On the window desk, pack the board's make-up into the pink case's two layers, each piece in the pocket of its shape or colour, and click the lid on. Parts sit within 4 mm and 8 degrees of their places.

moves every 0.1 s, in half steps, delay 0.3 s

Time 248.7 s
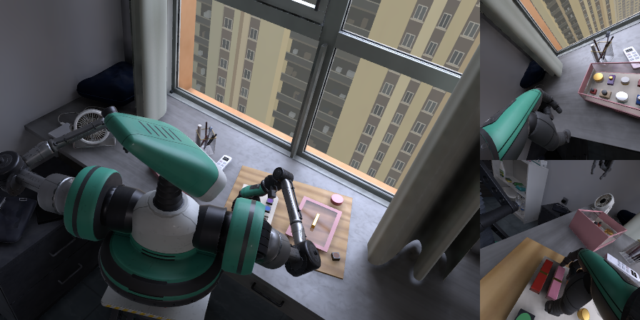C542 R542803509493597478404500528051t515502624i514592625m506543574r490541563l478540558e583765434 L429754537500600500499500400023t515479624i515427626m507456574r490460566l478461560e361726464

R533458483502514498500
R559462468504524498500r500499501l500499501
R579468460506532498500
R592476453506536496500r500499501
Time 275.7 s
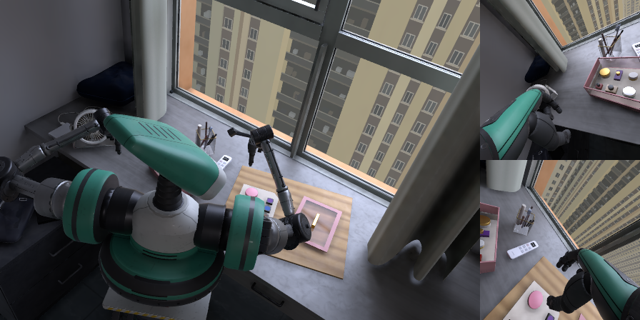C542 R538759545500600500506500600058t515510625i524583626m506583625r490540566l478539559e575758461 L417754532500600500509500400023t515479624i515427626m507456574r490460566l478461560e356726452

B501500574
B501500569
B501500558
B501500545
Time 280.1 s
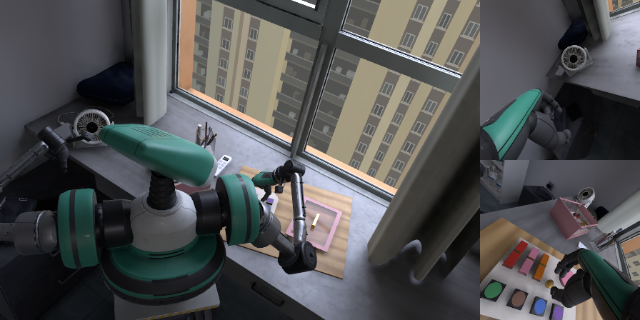C542 R555795523500600500409500541025t515527624i523567625m506566625r490540566l478539560e580767436 L381754505500600500542500409023t515479624i515427626m507456574r490460566l478461560e350726410

R502532498
R500532500
R500526500
R500514500
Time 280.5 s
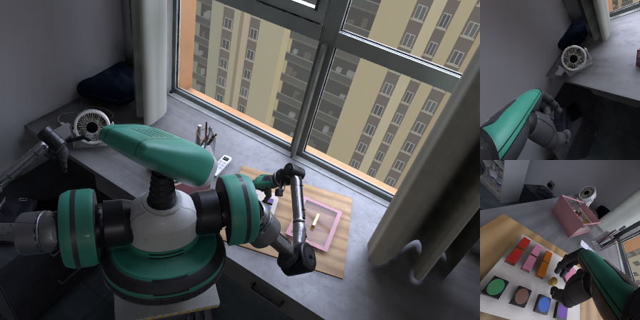C542 R556800522500600500409500540025t515527624i523567625m506566625r490540566l478539560e579768435 L381754505500600500542500409023t515479624i515427626m507456574r490460566l478461560e350726410

R500504500502500500500
hold
hold
R502504500t500502500i500499500m500497500
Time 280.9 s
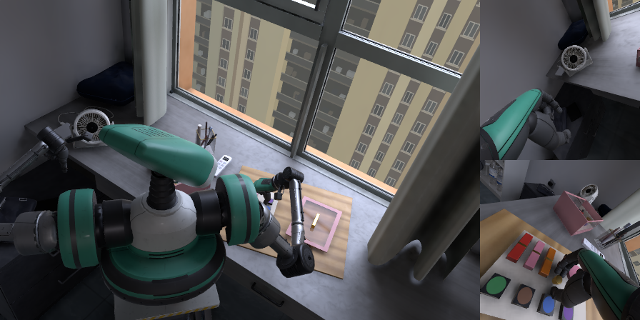C542 R556803522500600500409500540025t515527624i523567625m506566625r490540566l478539560e579768434 L381754505500600500542500409023t515479624i515427626m507456574r490460566l478461560e350726410

Rt500504500i500497500m500495500
Rm500495500
R500504500t500505500i500496500m500495500
Rt500505500i500496500m500495500
Rt500505500m500495500
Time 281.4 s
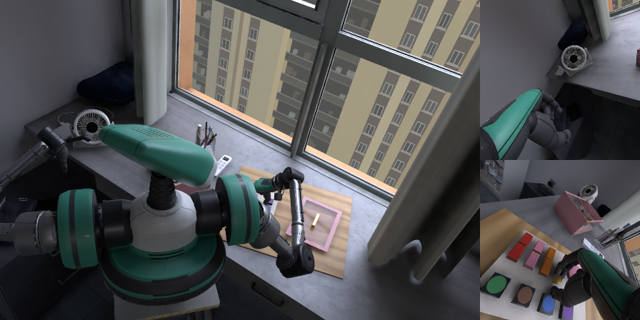C542 R556803522500600501409500540020t515528624i523564625m506562625r490540566l478539560e579768434 L381754505500600500542500409023t515479624i515427626m507456574r490460566l478461560e350726410

Rt500506500i500496501m500495500
Rt500507499i500501500m500500499
Rt500508499
Rt500503499i500497499m500498499
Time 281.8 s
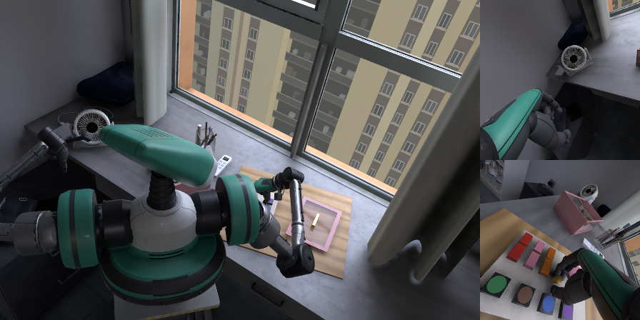C542 R556803522500600501409500540015t515530625i524561626m506558626r490540566l478539560e579768434 L381754505500600500542500409023t515479624i515427626m507456574r490460566l478461560e350726410

Rt500509497i499493499m500493498r500500499l501500499
Rt501515495i499490498m499489497r500500497l501500497
Rt502520493i498489497m499489495
Rr500500497l501500497
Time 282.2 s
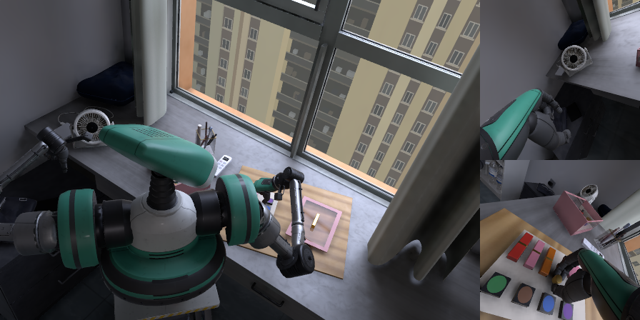C542 R556803522500600501409500540011t515533625i524561626m507558626r490540566l479539559e579768434 L381754505500600500542500409023t515479624i515427626m507456574r490460566l478461560e350726410

Rt502520493m500493496r500500497l501500497
hold
Rr500500497l500500498
hold
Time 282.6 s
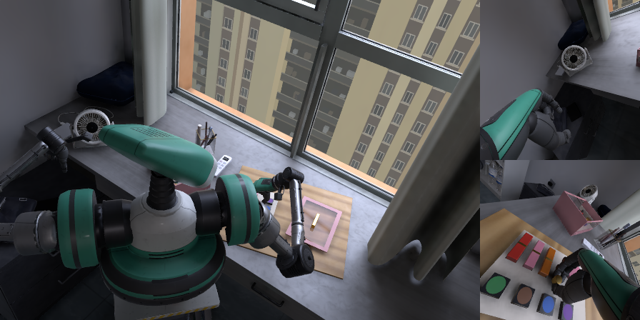C542 R556803522500600501409500540008t515533624i524559626m506555625r490540562l479539556e579768434 L381754505500600500542500409023t515479624i515427626m507456574r490460566l478461560e350726410

Rr500501497l500501498
hold
R500500498498500502500
R500494500496500504500i498490496r499501498l500501499
R502486502493500508500
R502476502489498509500t502517495i498491497m499493497
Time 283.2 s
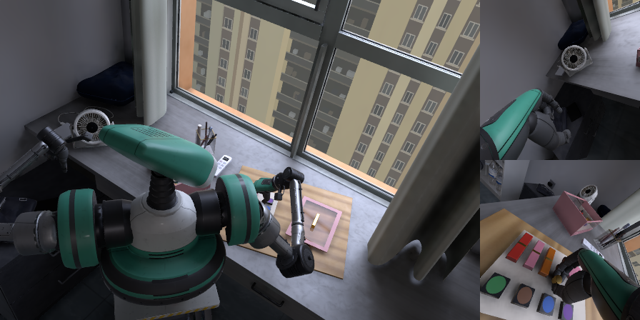C542 R556803522500600501409499540008t515534624i524559626m506555625r490541558l479540552e579768434 L381754505500600500542500409023t515479624i515427626m507456574r490460566l478461560e350726410

R502462502489500509500t502519493i498489496r500502499l500501499
R500442502492500505500
R492428503496506504500
R481428507500516500500
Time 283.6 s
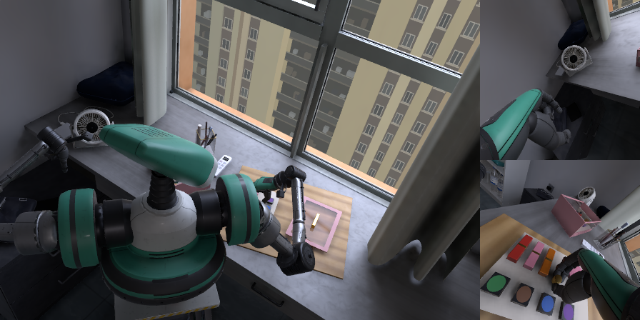C542 R556801522495600494408497540008t515534624i524560626m506554625r490542556l479541551e580767438 L381754505500600500542500409023t515479624i515427626m507456574r490460566l478461560e350726410

R469440510500526500500
R463450515500534498500
R457458517502536498500
R454464519502538498500
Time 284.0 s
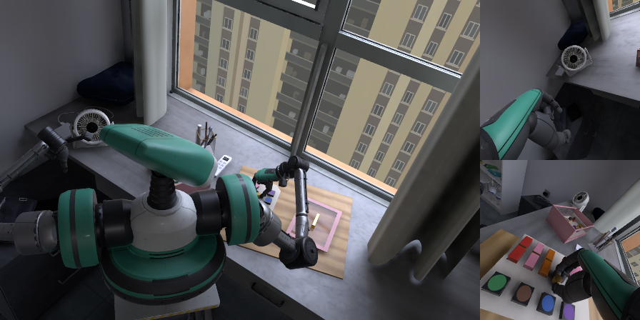C542 R554788523493599493411497546008t515534624i524560626m506555625r490543556l478542551e581766440 L381754505500600500542500409023t515479624i515427626m507456574r490460566l478461560e350726410

R455470517500540500500
R455474517500540500500
R455476517500538498500
R454478519500538498500
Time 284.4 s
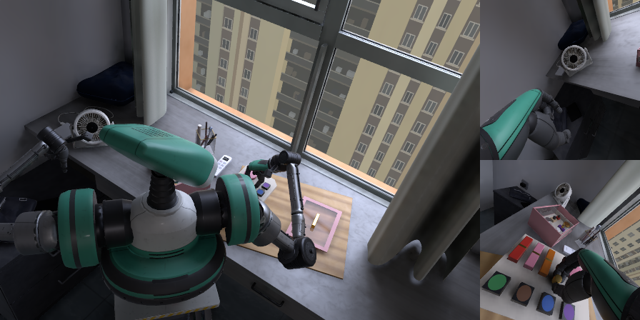C542 R545780527493600495426498567008t515534624i524560626m506555625r490543556l478542551e580767441 L381754505500600500542500409023t515479624i515427626m507456574r490460566l478461560e350726410

R454478519500540498500e490506525
R454480519500540498500
R455480517500540498500
R456482519502538500500
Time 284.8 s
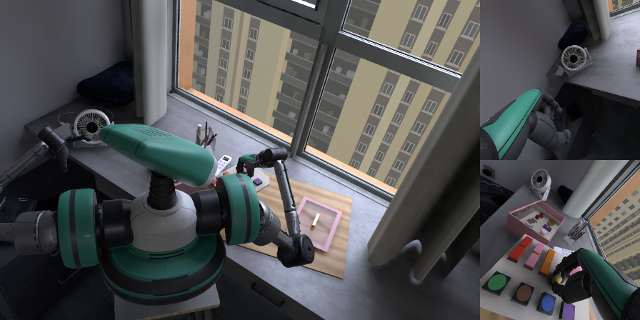C542 R536776531493600497447499585008t515534624i524560626m506555625r490543556l478542551e579768444 L381754505500600500542500409023t515479624i515427626m507456574r490460566l478461560e350726410

R457482517502538500500
R454484519500540500500t502518494i498487495
R454486519498540498500
R454486519498540498500
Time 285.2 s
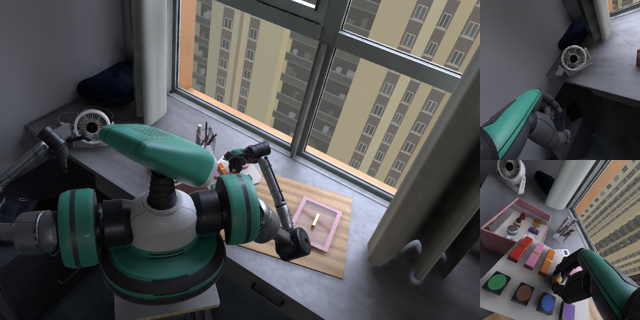C542 R527772534494600499472499596008t515534624i524560626m506555625r490543556l478542551e577768452 L381754505500600500542500409023t515479624i515427626m507456574r490460566l478461560e350726410

R456486519500540500500
R457488517500540500500
R457490517500538500500
R454488519498538498500
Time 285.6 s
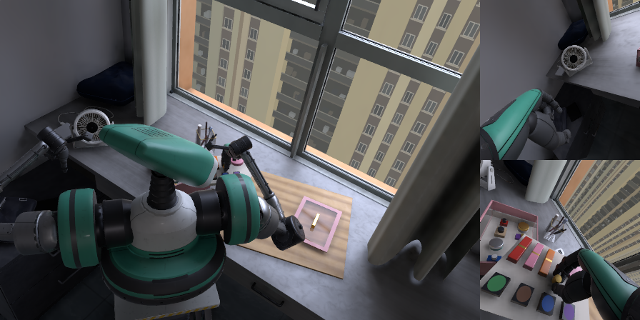C542 R518770538495600499499501600008t515534624i525559626m506555625r490543556l478542551e571768465 L381754505500600500542500409023t515479624i515427626m507456574r490460566l478461560e350726410

R454488519498538500500m500495498
R448486518500534500500e476460570
R451490516500534500500e531396589
R461492517498538500500e545354598
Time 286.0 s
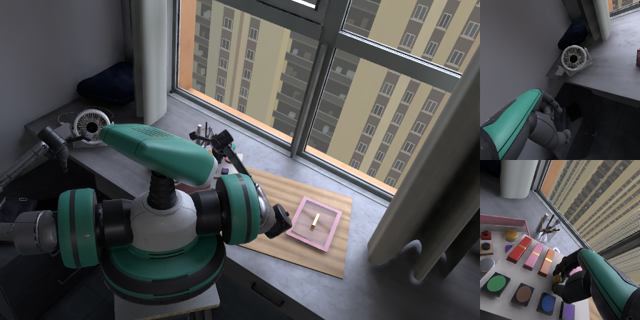C542 R509768542496600500526501597008t515534624i525559626m506555625r490543556l478542551e559768477 L381754505500600500542500409023t515479624i515427626m507456574r490460566l478461560e350726410

R467496517496542502500e519356586
R462494519496540502500e484374573
R458494519496540502500e465392559
R456494519498540502500e450410550
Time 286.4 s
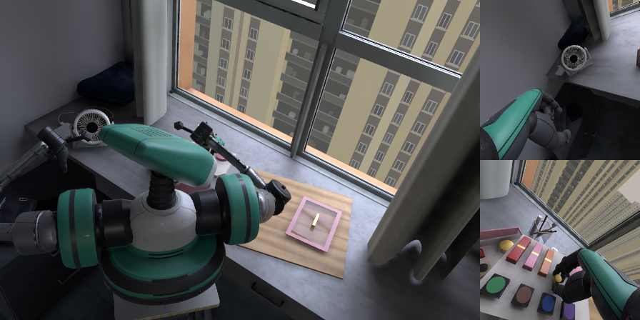C542 R499767545497600500549501587008t515534624i525559626m506555625r490543556l478542551e563745495 L381754505500600500542500409023t515479624i515427626m507456574r490460566l478461560e350726410

R458496519498538502500e443428540
R461498517498536500500e439444531
R463500515498532500500i497486495e442458524
R467504511500528500500e449474516
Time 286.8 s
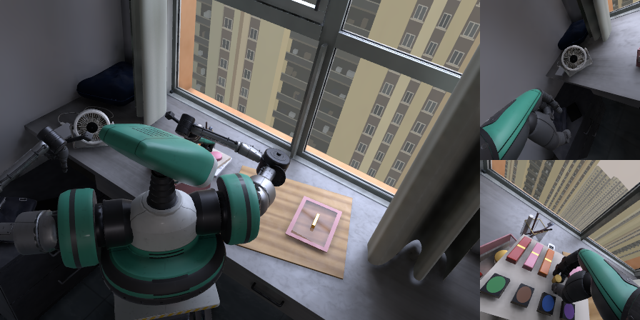C542 R491767549497600499572502570008t515534624i525559626m506555625r490543556l478542551e554727505 L381754505500600500542500409023t515479624i515427626m507456574r490460566l478461560e350726410

R475508510500522502500e459486511
R483514507500514502500e473492506
R492518501500508500500e486496503
hold
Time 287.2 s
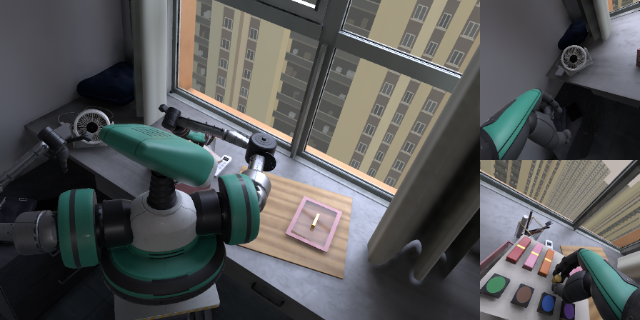C542 R484768552498600499585503553008t515534624i525559626m506555625r490543556l478542551e543720509 L381754505500600500542499409023t515479624i515427626m507456574r490460566l478461560e350726410

R500500500
hold
hold
R490500497
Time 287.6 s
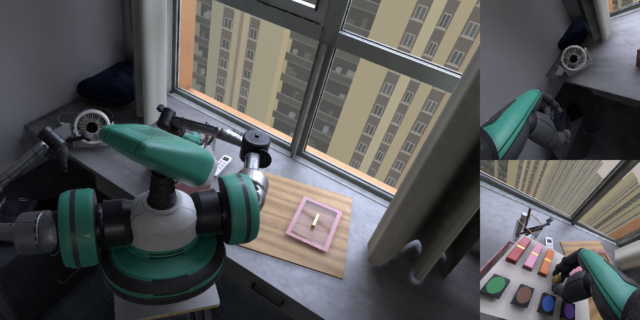C542 R483771553497600499588503548008t515534624i525559626m506555625r490543556l478542551e541720509 L381754505500600500542499409023t515479624i515427626m507456574r490460566l478461560e350726410

R480502494e484492503
R472504494e478486504
R472502496e476484504
R474502496e478490502
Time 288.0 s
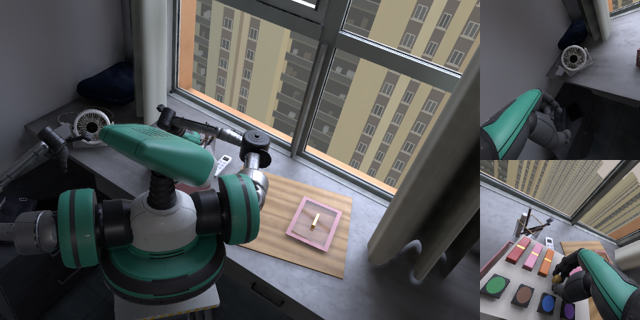C542 R481771553497600499588503548008t515534624i525559626m506555625r490543556l478542551e539720509 L381754505500600500542500409023t515479624i515427626m507456574r490460566l478461560e350726410

R476502496e478488502
R484512497e484486501
R494522498t503518494i496486494m500496499e490486501
R500522498e498488500
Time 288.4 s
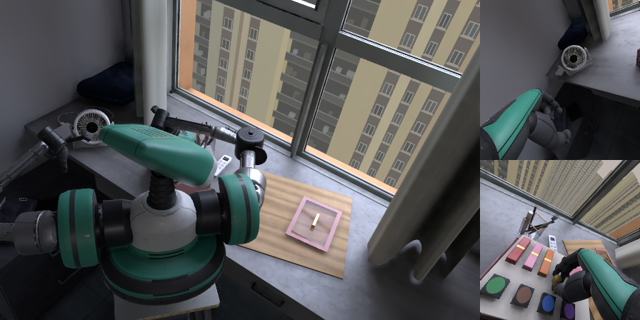C542 R476772552497600499588503548008t515534624i525559626m506555625r490543556l478542551e534717510 L380754505500600500542500409023t515479624i515427626m507456574r490460566l478461560e350726410

R502518500e500492500
R502510506
R503506512
R503504512
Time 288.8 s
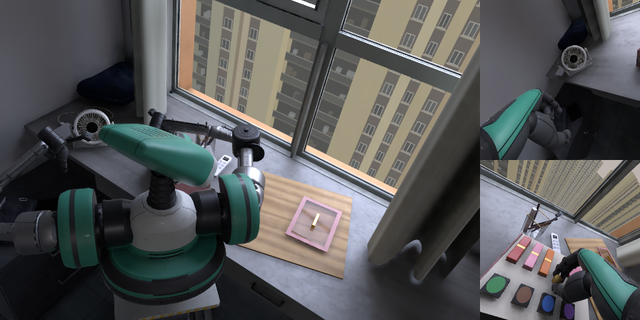C542 R475777552497600499588503548008t516534624i524559626m506554625r490543556l478542551e533715510 L381755505500600500542499409023t515479624i515427626m507456574r490460566l478461560e350726410

R503504510502500500500
R502508504504500498500
R498514500508500497500
R496520498510498495500
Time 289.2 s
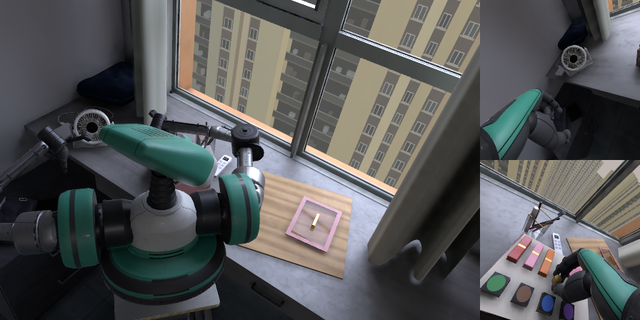C542 R475779554497600499588503548008t515534624i524559626m506555626r490543556l478542551e532716510 L381754505500600500542499409023t515479624i515427626m507456574r490460566l478461560e350726410

R496522498510498495500
R498516498
R498506500
hold
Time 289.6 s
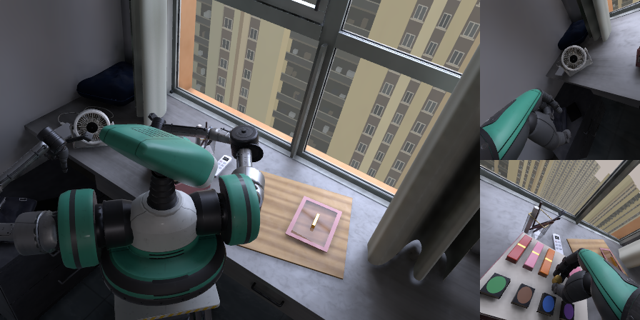C542 R475782553500600503587498549008t515534624i523559625m506555626r490543556l478542551e531717510 L381754505500600500542500409023t515479624i515427626m507456574r490460566l478461560e350726410

hold
R498508502504500498500
R498518500508502499500
R498526498510502501500
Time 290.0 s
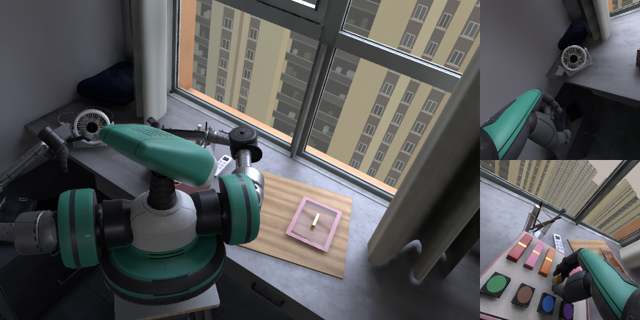C542 R475784553501600505587497549008t515534624i523559625m506555626r490543556l478542551e531718510 L381754505500600500542500409023t515479624i515427626m507456574r490460566l478461560e350726410

R498524498508500503500
R500518500506500502500
R500512500
R500506500
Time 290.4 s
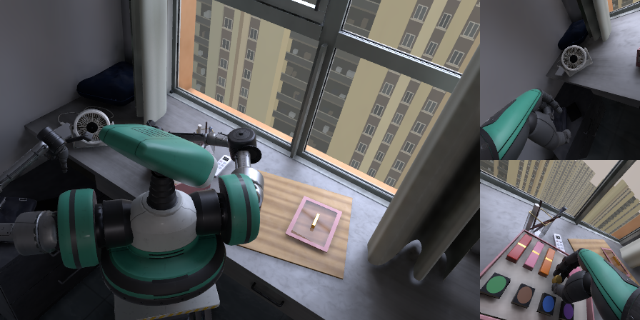C542 R475788553501600510587494548008t515534624i523559625m506555626r490543556l478542551e531720510 L381754505500600500542500409023t515479624i515427626m507456574r490460566l478461560e350726410

hold
hold
R500502500t501509497i499493497m500498499
Rt499500500i500499500m500499500
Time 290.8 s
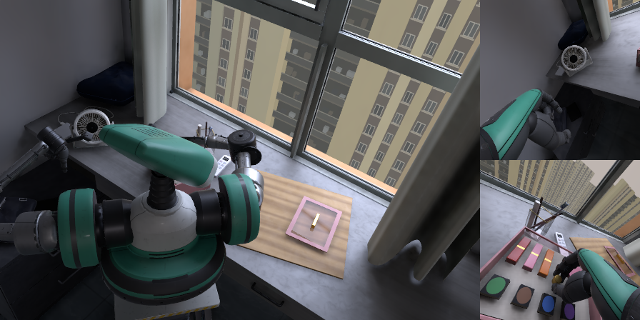C542 R475790553500599511588494548008t515533624i524560625m506555625r490543556l478542551e531721510 L381754505500600500542500409023t515479624i515427626m507456574r490460566l478461560e350726410

Rt500499500i500501500m500501500
Rt500498500i500502500m500502500
Rt500498500i499502500m500503500
Rt500497500i499502500m500503500
Rt500492500i500506500m500512500r500498504l500499503
Rt500492500i500505500m500512500r500499503
Rt500492500i500502500r500498507l501498506
Rm500501500r500500504l500499504
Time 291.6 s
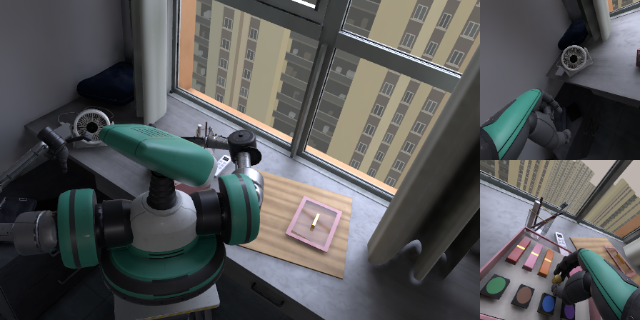C542 R475790553500599511588494548016t515531624i523564626m506560625r490543557l478541551e531721510 L381754505500600500542500409023t515479624i515427626m507456574r490460566l478461560e350726410

Rr500500504l500500503
Rt501496501r500500502l500500502
Rt501497501r500500502
hold
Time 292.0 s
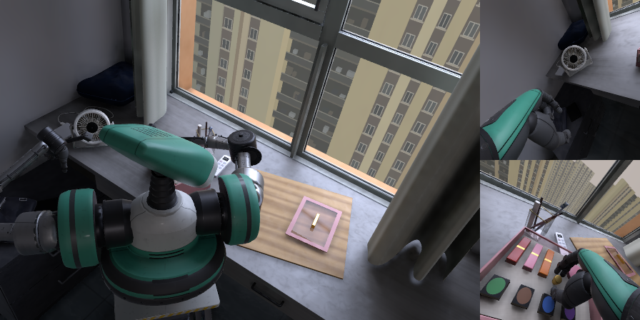C542 R475790553500599511588494548026t515526624i523566626m506567625r490541563l478540557e531721510 L381754505500600500542500409023t515479624i515427626m507456574r490460566l478461560e350726410

R498492498r500499501l501500501e498490502
R498478498t500498501r500499501e500482502
R498458500r500499501
R500438500498500500500t500502500l500499501
R502422500496500500500t500504500e508462501
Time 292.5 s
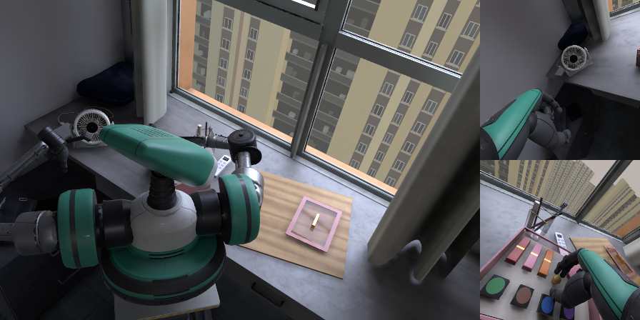C542 R475789553500599511587494548028t515524625i523566626m506567625r490541565l479540559e531720510 L381755505500600500542499409023t515479624i515427626m507456574r490460566l478461560e350726410

R502410500494500502500e506434498
R500410502492500501500e498420496
R498416502488500501500e493418491
R498434502488500499500e489438491
